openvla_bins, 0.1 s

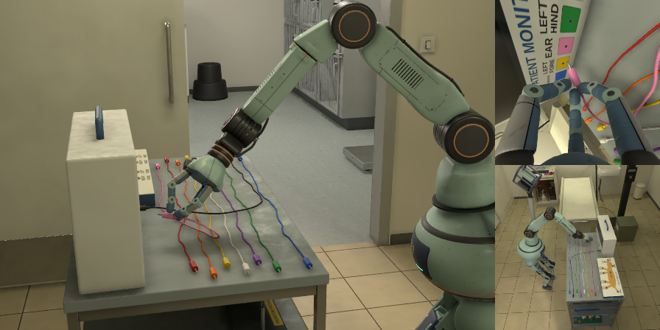R -157 109 1457, -57 79 -24, 78 61 14, 8, tips 0 -20 146, 8 6 146, -6 -1 144. Base. Camera 621, -1 -95 -30

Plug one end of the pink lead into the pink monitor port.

123 134 134 126 136 128 0 128 128 128 128 128 128 128 128 128 128 128 128
